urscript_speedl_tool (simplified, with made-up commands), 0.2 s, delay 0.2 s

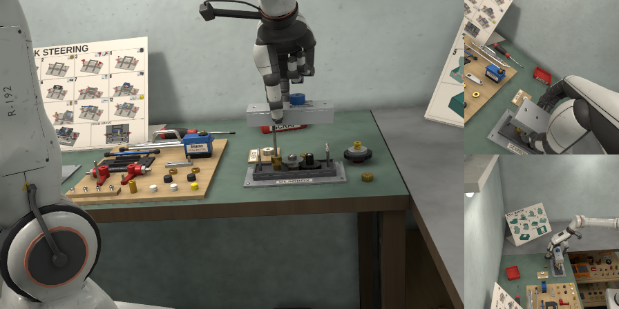R 60 253 945, 1 100 2, 13 -2 99, 52, tips 21 29 176, 34 102 178, 9 103 178, -14 60 80, -31 60 72. Base. Camera 400, -4 34 94, 99 11 0

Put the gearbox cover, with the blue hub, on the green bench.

speedl(in_tool([0.000, 0.002, -0.013, -0.02, -0.02, 0.00]), a=5)
rq_move(186)
set_thumb([0.000, 0.000, 0.000])
set_index([0.000, 0.000, 0.000])
set_middle([0.000, 0.000, 0.000])
set_ring([0.000, 0.000, 0.000])
set_little([0.000, 0.000, 0.000])
set_base([0.000, 0.000, 0.00])
